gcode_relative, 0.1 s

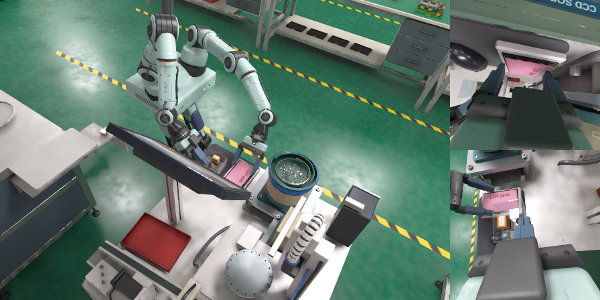R 400 -376 112, 73 3 -68, 5 -100 0, 1. L 517 -254 40, 0 -71 -71, 100 0 0, 81. Camera 847 -1011 1042, -33 58 -74, 83 55 6

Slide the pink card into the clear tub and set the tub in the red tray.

T1 G91 G1 X0.0 Y0.0 Z0.0 A0.0 B0.0 C0.0 S0.0
T2 G91 G1 X0.0 Y0.0 Z0.0 A0.0 B0.0 C0.0 S78.0
